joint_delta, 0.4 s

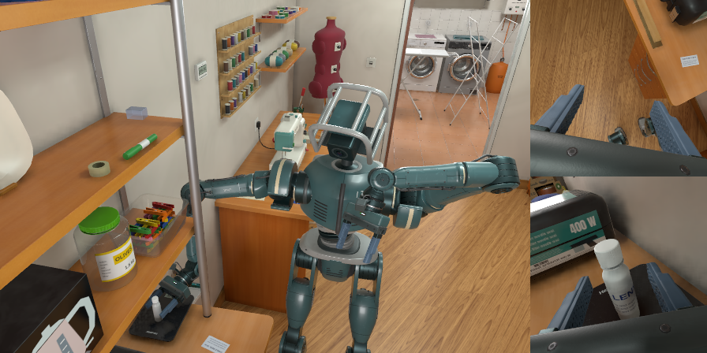R joints 63 79 -138 88 -57 -66 -11, 378 -588 74, 92 -33 -22, -35 -94 -2, 66. L joints 144 35 -105 124 -69 67 -129, 368 56 467, 44 -22 -87, -56 -83 -7, 80. Torso joints 437. Camera 1233 44 1151, -85 -23 -48, -26 96 0

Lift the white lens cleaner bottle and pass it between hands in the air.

R461480523478504480509500 L480493498512475466501500 T501
